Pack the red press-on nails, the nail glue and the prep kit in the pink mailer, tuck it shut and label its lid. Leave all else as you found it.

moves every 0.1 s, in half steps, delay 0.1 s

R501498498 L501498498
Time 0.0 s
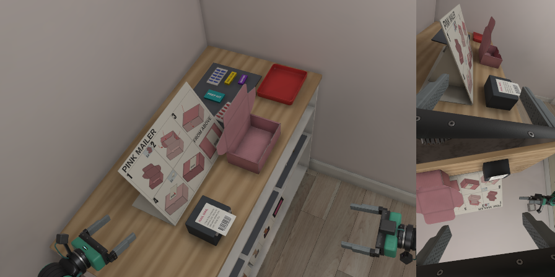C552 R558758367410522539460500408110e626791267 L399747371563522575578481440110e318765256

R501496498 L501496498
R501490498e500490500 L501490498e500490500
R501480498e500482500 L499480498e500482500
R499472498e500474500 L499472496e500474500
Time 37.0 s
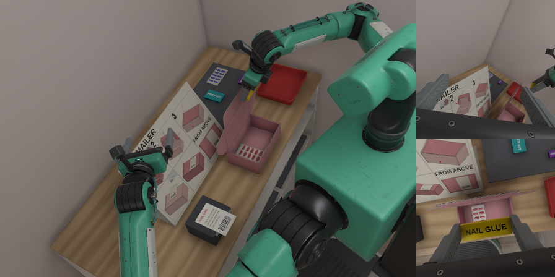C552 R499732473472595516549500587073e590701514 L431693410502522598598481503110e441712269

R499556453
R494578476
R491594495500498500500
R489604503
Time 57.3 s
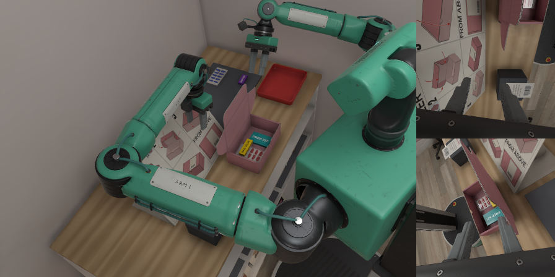C552 R506739505474576440431529566038e609716512 L458734448496599489579497439046e423674369

R497538516513474528500 L574564504528476487500
R495536517513476528500 L548540503518484492500
R495536517510476525500 L518514500508494497500
R498524511507484517500
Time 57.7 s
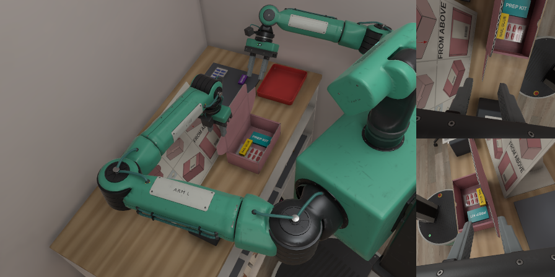C552 R505747509469575441416508553038e609721510 L471747449504600507588500452039e421683367

hold
hold
hold
hold
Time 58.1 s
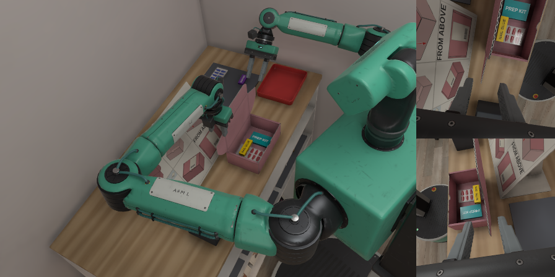C552 R505750511468574441412500547038e609723510 L472747450504600508588500453039e421684366

hold
L500498497
R500498494
L500498494
hold
L500498497
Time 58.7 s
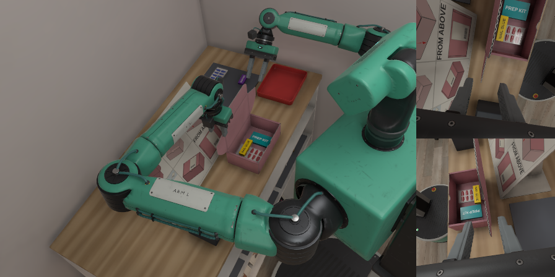C552 R505750510468574441412500548038e609723510 L471747449504600508588500453039e421684366

hold
R500512497 L500510500
R497544495 L499538501500502500500
R495572493500502500495e497524489 L499560504500502500494
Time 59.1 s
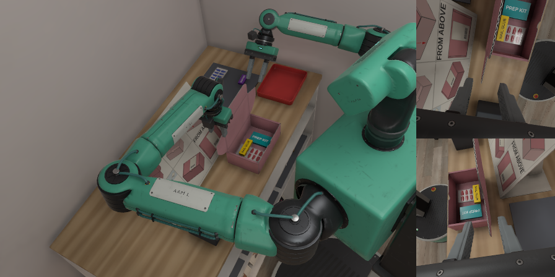C552 R505752510468574441412500548038e609723510 L471748450504600508588500453039e421684366

R495582493e497526489 L500564506
R497574495501500501489 L502556504500500500487
R500558494 L503544500
R501536496500500500495 L501528499500500500494
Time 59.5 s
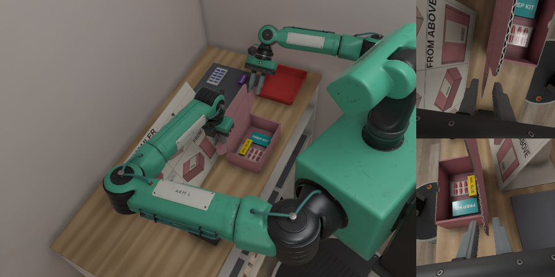C552 R504769509468574441412500548022e609728507 L471761451504600507588500452022e422691368

R501518496 L501514499
hold
hold
R500498497500500500483 L500498497501500501484
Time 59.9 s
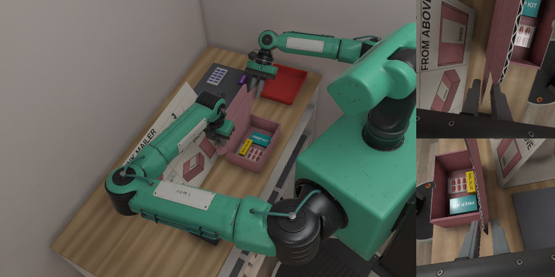C552 R504772509468574441412500548017e609731506 L471764451504600507588500452016e422693368

hold
hold
R501498499
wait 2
R503498497500506500500 L501498499501496499500
R505498497500512500500 L503498497501490499500e502494504
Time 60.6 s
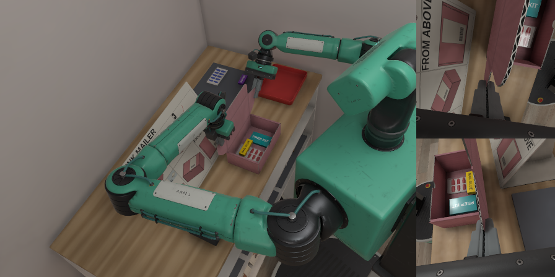C552 R504772509468574441412500548001e609731506 L471764451504600507588500452001e422693368

R508498494500520500500 L507498495500480500500
R509498492500528500500 L510498495500472500500
R511498491501532499500 L511498494501466499500
R512498489500536500500 L511498494501464499500
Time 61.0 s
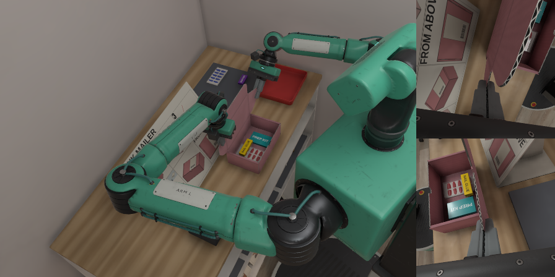C552 R505772508460574446420500560001e615732506 L472764451503600508593500464001e422692369

R512498487500538500500 L512498495500462500500
R512498487500540500500 L512498495500462500500
R510496485500538500500e546490493 L514498496501462499500
R509498484500538500500 L511498497500460500500
